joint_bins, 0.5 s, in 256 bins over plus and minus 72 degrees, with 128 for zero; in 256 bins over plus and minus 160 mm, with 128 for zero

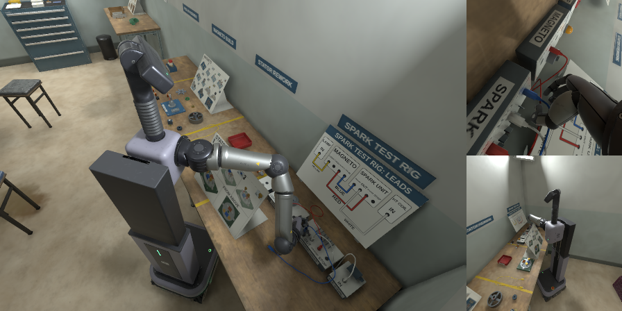R joints 98 75 -52 88 -50 102 -38, 83 -637 81, 34 -82 -46, 93 36 5, 13, tips 14 22 91, 15 58 92, 5 37 62, -8 34 55. Torso joints 834. Base. Camera -432 -428 986, 66 19 -73, 30 -95 3

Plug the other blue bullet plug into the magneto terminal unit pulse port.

127 115 112 140 129 132 150 41 128 128 128 128 128 128 128 128 128 128 128 128 128 128 128 128
